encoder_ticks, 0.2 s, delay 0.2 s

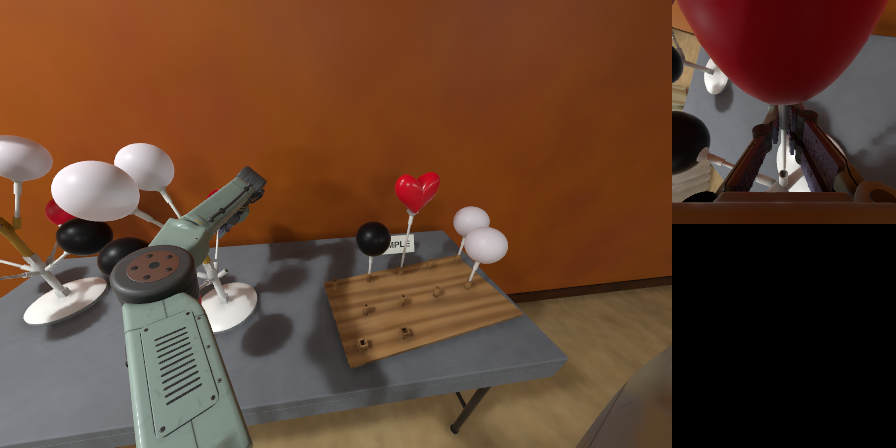R joints -16 103 96 55 -63 -89 145, 986 -13 227, 45 48 -75, 7 -86 -51, 8. Torso joints 607. Base. Camera 234 -45 639, 74 -42 -52, -50 -87 0
1862,3225,3142,2678,1330,1035,3703,8,607,0,0,2048

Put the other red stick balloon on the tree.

1853,3224,3139,2695,1326,1023,3694,0,607,0,0,2048
